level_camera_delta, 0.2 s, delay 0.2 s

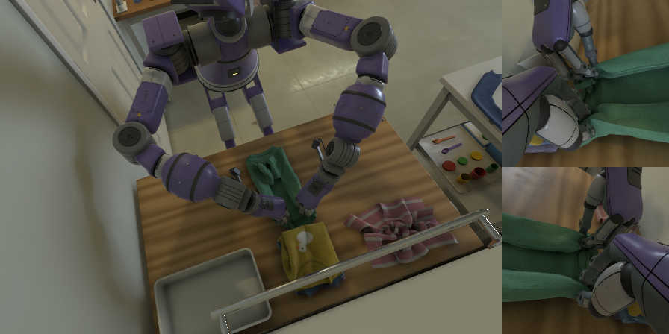R -22 824 299, 0 100 0, 100 0 -5, 0, tips 16 44 122, 22 58 125, 4 57 123, -12 55 121. L 81 825 329, 1 100 0, 73 -1 68, 0, tips 16 -44 122, 21 -58 125, 3 -53 123, -12 -52 121. Base. Camera 872, -10 86 50, 99 11 0

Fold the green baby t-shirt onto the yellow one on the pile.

R498454498493506498500t503525487i498481492m501494498r500499500 L500454499493496498500t503475487i499519492m501506497r500501500 B500500500
